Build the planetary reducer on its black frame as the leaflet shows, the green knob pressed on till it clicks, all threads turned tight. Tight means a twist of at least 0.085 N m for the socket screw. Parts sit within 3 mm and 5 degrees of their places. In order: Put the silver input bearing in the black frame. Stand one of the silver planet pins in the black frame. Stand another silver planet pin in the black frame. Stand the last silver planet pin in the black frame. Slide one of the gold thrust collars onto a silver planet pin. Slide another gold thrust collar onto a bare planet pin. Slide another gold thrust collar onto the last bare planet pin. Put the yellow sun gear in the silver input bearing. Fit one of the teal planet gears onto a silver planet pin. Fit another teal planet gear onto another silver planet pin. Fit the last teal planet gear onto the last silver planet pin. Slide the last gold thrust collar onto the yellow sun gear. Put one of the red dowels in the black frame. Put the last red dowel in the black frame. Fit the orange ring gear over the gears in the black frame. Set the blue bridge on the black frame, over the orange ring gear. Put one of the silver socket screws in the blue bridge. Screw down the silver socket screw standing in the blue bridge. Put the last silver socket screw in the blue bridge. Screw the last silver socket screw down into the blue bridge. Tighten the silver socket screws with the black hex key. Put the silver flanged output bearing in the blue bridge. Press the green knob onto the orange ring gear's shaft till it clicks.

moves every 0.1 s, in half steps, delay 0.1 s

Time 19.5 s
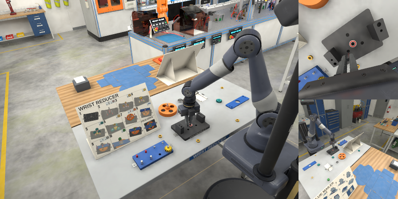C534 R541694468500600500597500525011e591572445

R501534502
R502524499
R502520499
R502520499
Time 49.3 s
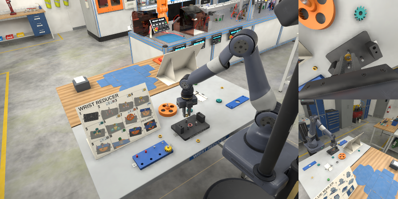C534 R540692484500600500597500525021e592574452

hold
hold
hold
R504498500
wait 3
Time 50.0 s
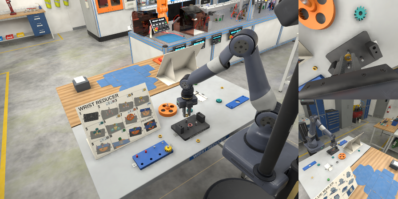C534 R541692484500600500597500525021e592573452

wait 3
R502518499
R504534498
R502536499
R502526499
R502524499
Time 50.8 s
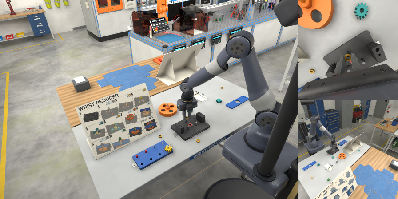C534 R541698484500600500597500525021e588576454

R502524499
R502526499
R502526499
R502516499
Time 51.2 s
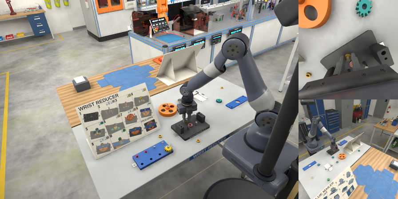C534 R541704484500600501597500525021e584579456

hold
hold
R502502499498498501510
R502502499498498501508
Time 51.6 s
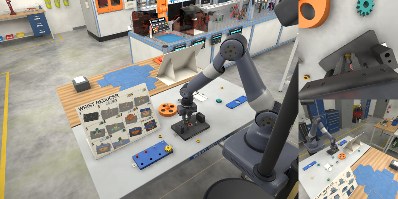C534 R541705484500600500597500526027e584579456

hold
hold
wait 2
R503476505
R505454518
